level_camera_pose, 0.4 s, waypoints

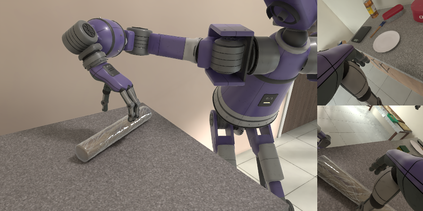R -102 324 671, 0 100 0, 90 0 -43, 85, tips 15 -3 125, 21 97 126, 3 97 125, -13 97 122. L 448 167 346, 0 100 0, -9 0 100, 96, tips 15 12 123, 21 -106 124, 4 -106 125, -13 -107 122. Camera 406, 1 41 91, 100 -2 0
R474581418500600500590500457085t500500500i500500500m500500500r500500500 L612542336500600500491500600096t500500500i500500500m500500500r500500500

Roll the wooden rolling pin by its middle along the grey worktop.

R479568420500600500590500457085t500501500
